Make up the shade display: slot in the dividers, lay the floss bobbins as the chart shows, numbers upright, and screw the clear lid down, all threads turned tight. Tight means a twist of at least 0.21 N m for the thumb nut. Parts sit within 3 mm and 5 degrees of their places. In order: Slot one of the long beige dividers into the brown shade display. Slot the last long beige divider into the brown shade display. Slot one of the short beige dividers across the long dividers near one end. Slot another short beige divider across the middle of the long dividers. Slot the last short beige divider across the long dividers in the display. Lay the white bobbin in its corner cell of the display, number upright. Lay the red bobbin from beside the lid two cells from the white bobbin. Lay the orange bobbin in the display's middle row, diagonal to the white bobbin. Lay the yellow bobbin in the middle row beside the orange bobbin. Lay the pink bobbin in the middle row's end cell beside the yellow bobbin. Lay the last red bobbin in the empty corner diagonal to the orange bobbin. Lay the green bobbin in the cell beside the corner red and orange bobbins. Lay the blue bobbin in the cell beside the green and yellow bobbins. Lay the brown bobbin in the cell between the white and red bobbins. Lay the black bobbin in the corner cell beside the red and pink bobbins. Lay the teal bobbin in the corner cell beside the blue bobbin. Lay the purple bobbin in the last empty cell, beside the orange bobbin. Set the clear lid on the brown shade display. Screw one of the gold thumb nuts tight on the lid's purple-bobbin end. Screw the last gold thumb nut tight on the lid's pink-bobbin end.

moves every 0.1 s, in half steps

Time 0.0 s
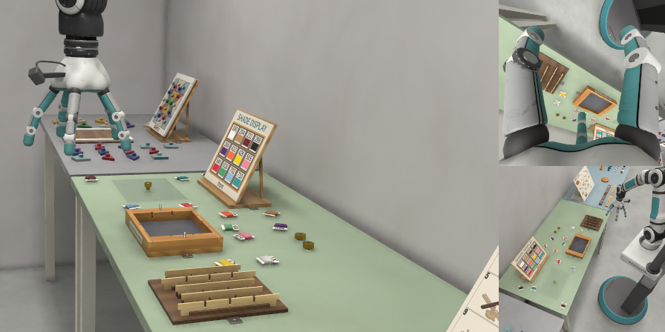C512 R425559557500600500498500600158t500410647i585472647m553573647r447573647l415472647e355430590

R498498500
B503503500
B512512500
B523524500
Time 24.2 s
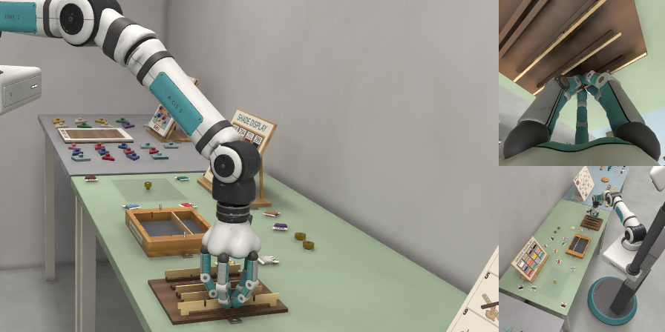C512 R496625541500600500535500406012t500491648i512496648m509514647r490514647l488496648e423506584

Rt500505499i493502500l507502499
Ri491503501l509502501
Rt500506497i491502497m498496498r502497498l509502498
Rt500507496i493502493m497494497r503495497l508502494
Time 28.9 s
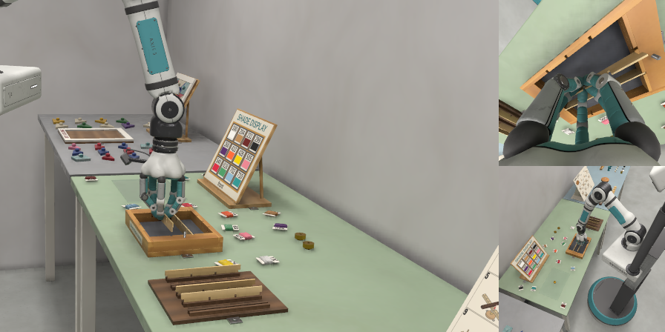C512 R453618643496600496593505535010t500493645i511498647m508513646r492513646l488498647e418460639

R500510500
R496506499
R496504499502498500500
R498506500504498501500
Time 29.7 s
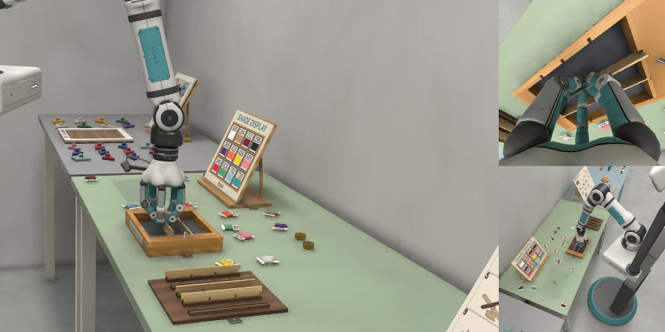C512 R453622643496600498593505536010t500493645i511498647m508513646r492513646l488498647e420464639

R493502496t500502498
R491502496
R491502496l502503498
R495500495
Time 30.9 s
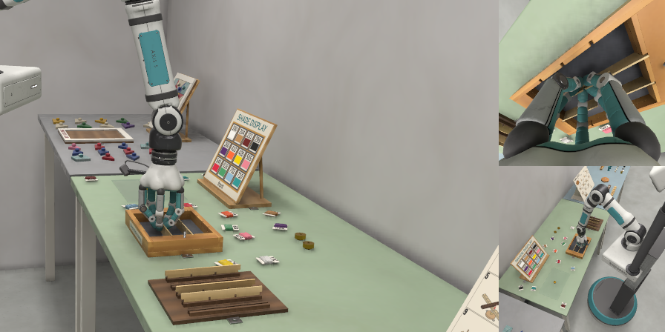C512 R452624643496600498593505536010t500493645i512498646m508513647r492514646l488498646e421465639

hold
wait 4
Rt500500499i500503499m499496498r500497499l500503499
Rt500493501i506501501m501499499r499499500l494501501
Rt500487501i512499501m503501500r497501501l489499501
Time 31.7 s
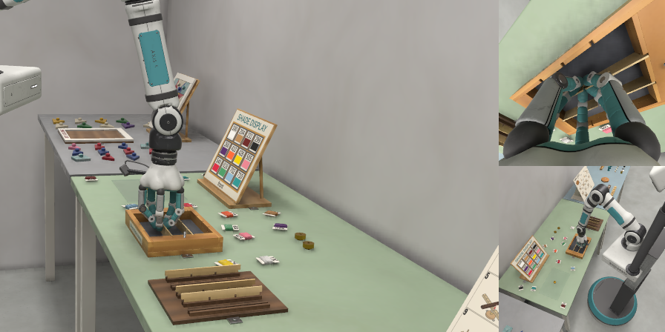C512 R452624643496600498593505536012t500491645i513498646m508514646r492514646l487498646e421465639

Rt500487501i512499501m503501500r497501501l489499501
Ri508498500m503501500r497501500l492498500
Rt500497500i503498500m503501500r497501500l497497500
R498482500t500500501i499498500m501500500r499500500l501498500
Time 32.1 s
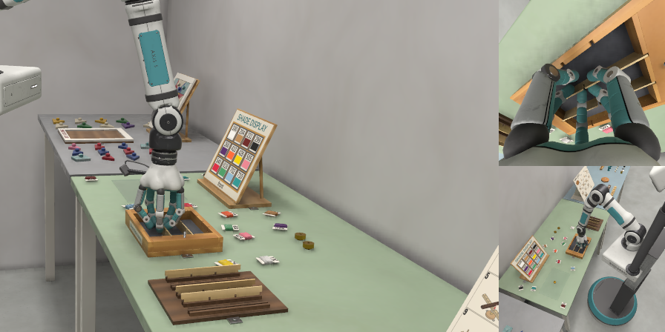C512 R452624643496600498593505536024t500478646i523496647m511515646r489515646l477496647e421465639

R499458498t500501501i498499500
R510450468500516500500i497500500l502500500
R529458427500540500500t500501500l502500500
R545474396499562498500t500501500i498500500l502500500
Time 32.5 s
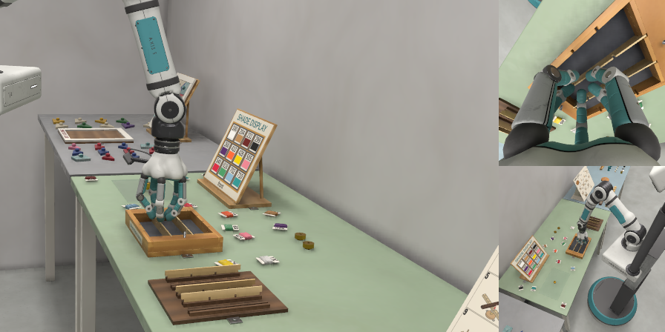C512 R455616636496600498597504523023t500479646i521495647m512515647r488515647l479495647e418459634

R550488385499576498500t500501500
R548496384499586496500i499499500
R547498386497592495500l501500500
R547498386497594497500i499499500
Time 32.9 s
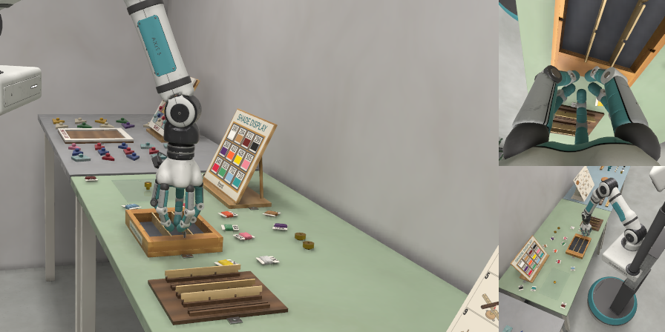C512 R466614611498600500592502462023t500480646i519495647m512515647r488515647l481495647e419462619

R547498386499594498500t500501500
R547500386499586496500
R547502388499576496500
R540508409499556498500
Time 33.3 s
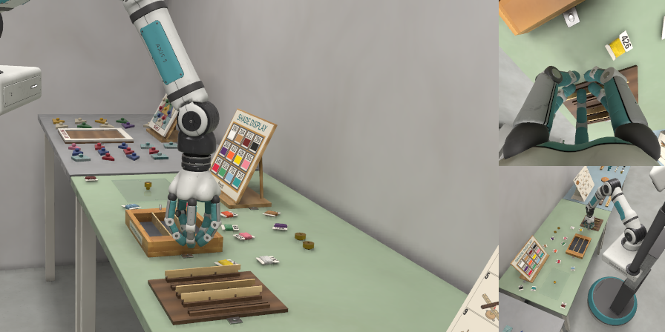C512 R477615587499600500551501414022t500481646i519494647m512515647r488515647l481495647e420469605

R526514437499536498500
R513510466499518498500
R503502488
R500498500500500500500
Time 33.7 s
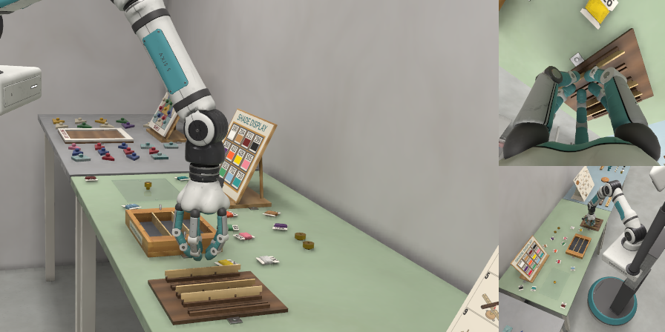C512 R481617578500600500535500406022t500481646i519494647m512515647r488515647l481495647e421474600

hold
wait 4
R498498501
hold
R498498501
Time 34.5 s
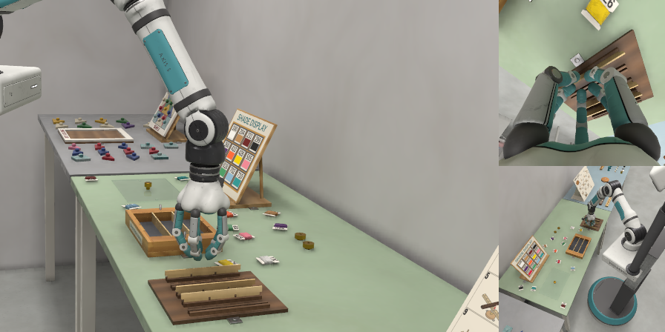C512 R481617578500600500535500406022t500481646i519494647m512515647r488515647l481495647e422474600

hold
hold
R501516502t500497500i502499500m501502500r499502500l498499500
R503534503t500496500i503499500m502503500r498503500l497498500
R503538503
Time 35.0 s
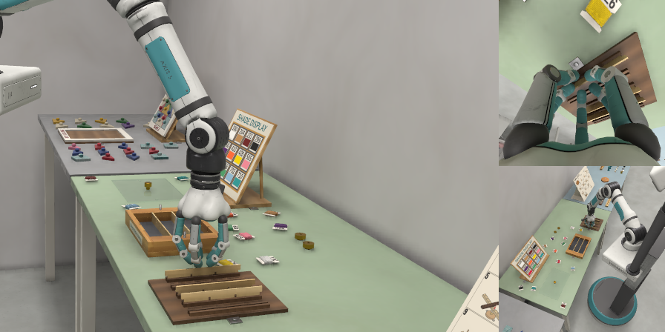C512 R482622578500600500535500406027t500478646i521493647m513517646r487517647l479494647e423477600

R502528500r499502500
R498516500
R498508500
hold
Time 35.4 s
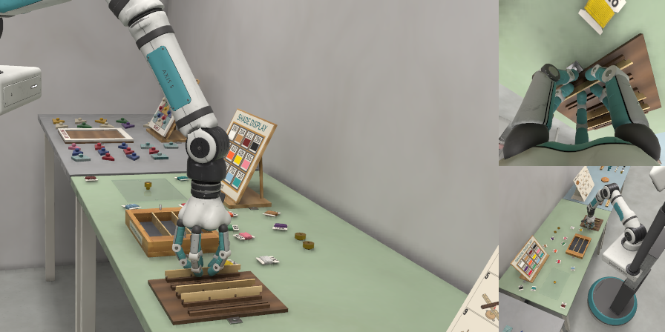C512 R482625578500600500535500406029t500477646i522493647m513518647r487518647l478493647e424481600

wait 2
Rt500503500i496501500m498497500r502497500l504501500
Rt500505500i494502500m497496500r503496500l505502500
Rm497496500r503496500l506502499
Rt500505500i494502499m497496500r503496500l506502499
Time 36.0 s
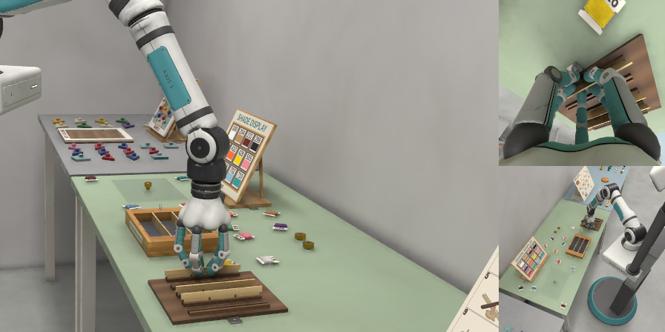C512 R482625578500600500535500406021t500481646i517494647m511515647r489515647l482494647e424481600

Rt500505500i494502499m497496500r503496500l505502500
Ri494502500m497496500r503495500l504502500
Rt500505500i495502500m499499499r501499499l505502500
Rt500505500i494502500m500500499r500500499l505502500
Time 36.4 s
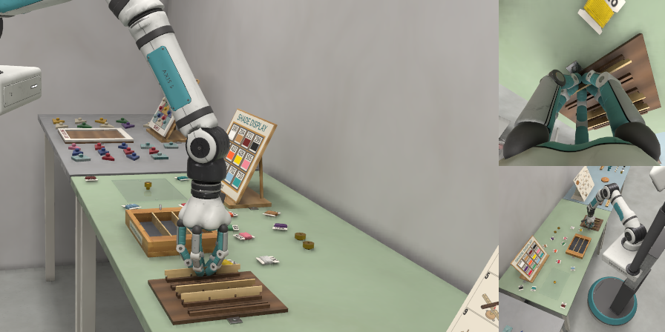C512 R482625578500600500535500406014t500487647i512496648m509513648r491513648l487496647e424481600

Rt500505500i493503500l506502499
Rt500506499i492503501l507502500
Rt500506499l508502501
Rr501498499
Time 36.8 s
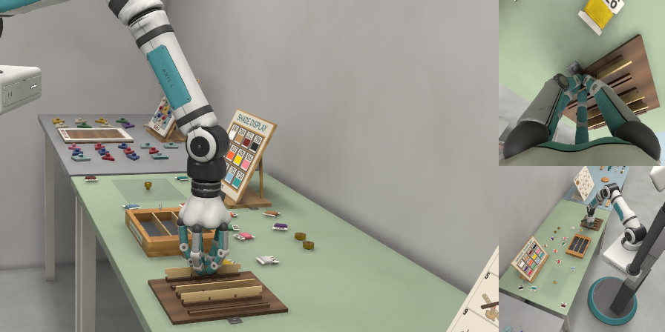C512 R482625579500600500535500406014t500489648i508498651m509514647r490514647l490497650e424481600

Rt500505496i491502494m497494497r503494497l508502494
Rm497494497
Rt500505496r503494497
Ri493503495
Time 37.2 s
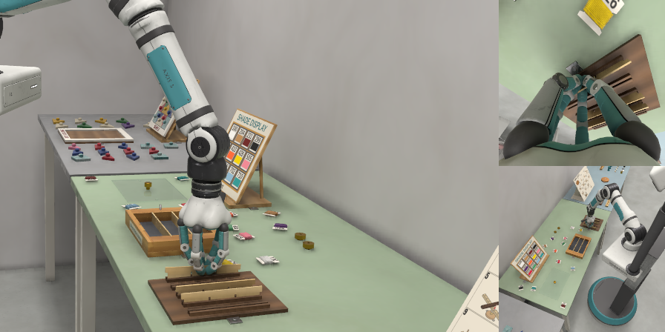C512 R482625579500600500535500406012t500489647i507498649m509513646r492513647l491498648e424481600

Rl506502496
R496488499t500504498i493503496
R496466499
R492442515i493503496
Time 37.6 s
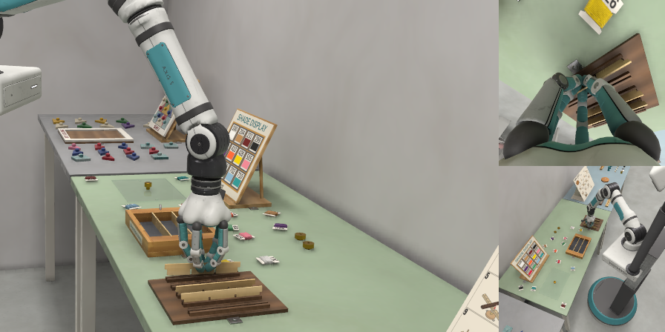C512 R482622578500600500535500406012t500489647i508498649m508513646r492513646l491498648e423478600

R483430541t500504497l505502496
R474440572
R466464593
R461486606502500500500i494504497l505503497
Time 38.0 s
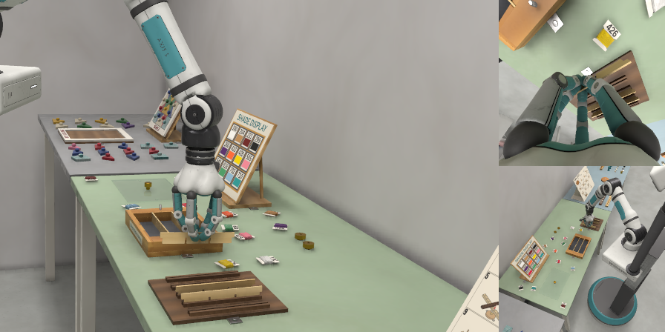C512 R477610592500600500535500406012t500489646i508498649m508513646r492513646l491498647e419465609

R460496608t500503498i494504496
R460500608
R460498608501500502500
R460498608503500503500
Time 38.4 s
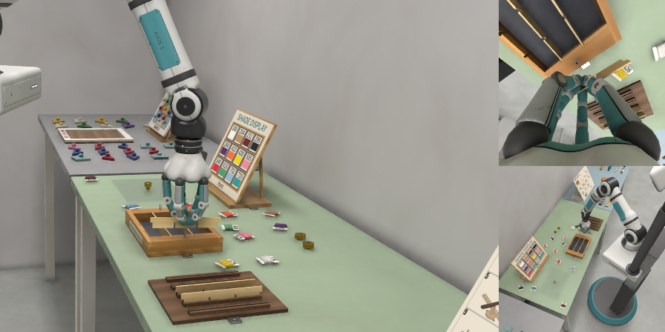C512 R470610613500600501535500406012t500489646i508498649m508513646r492513646l491498647e418460621

R461498606504500501500
R461498606i495504497
R458498607
R458502607504500501500t500503498
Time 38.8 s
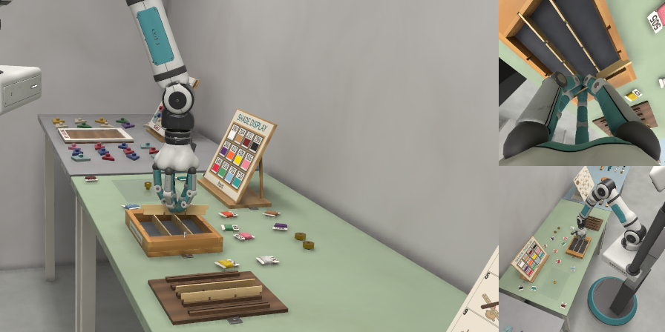C512 R461610639499600502535502406012t500489646i508498649m508513646r492513646l491498647e415456635

R461504604
R471514583i495505497l504503497
R479528550
R489528520
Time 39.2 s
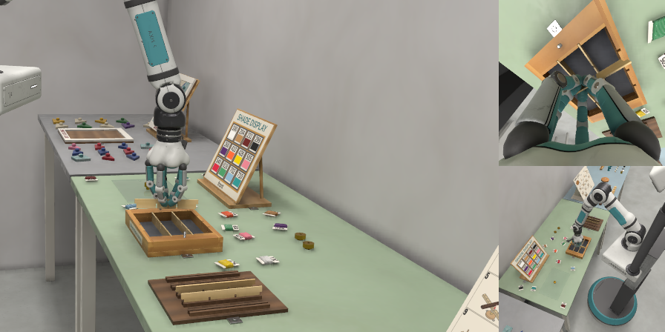C512 R455613657499600503535503406012t500489646i508498649m508513646r492513646l491498647e415458646

R497514503
R498502500
hold
hold
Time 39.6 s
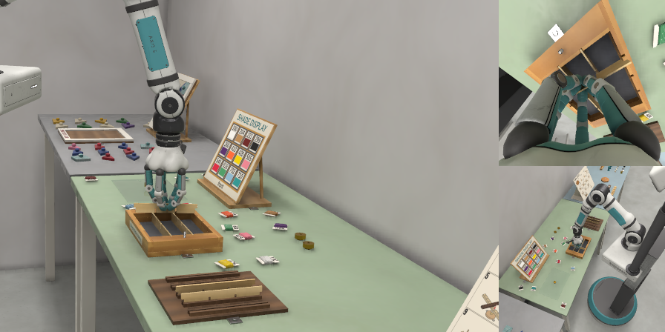C512 R454616658499600503535503406012t500489646i508498649m508513646r492513646l491498647e416459646

R499498498t500502498
hold
R500498494
hold
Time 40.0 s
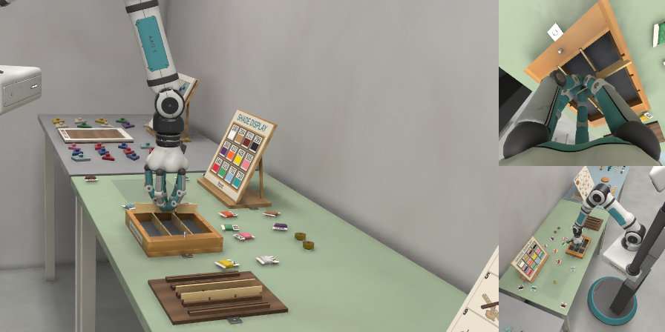C512 R454616658499600503535503406012t500488645i508498649m508513646r492513646l491498647e416459646

hold
hold
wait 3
R503504497505502505500
R505512495510502509500
